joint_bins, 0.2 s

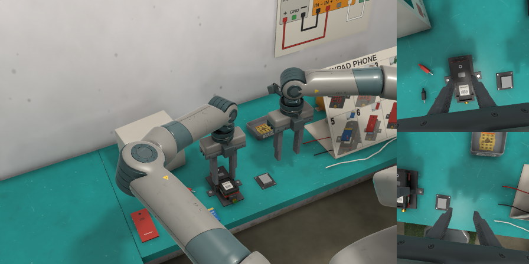R joints 100 22 -96 89 -80 88 -118, 644 -75 94, 0 0 -100, 7 -100 0, 56. L joints 104 26 -109 89 103 -78 64, 660 130 50, 0 0 -100, 7 -100 0, 47. Torso joints 569. Camera -277 481 1097, 73 -22 -65, -33 -94 -6

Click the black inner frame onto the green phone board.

128 128 128 128 128 128 128 111 128 128 128 128 128 128 128 74 128
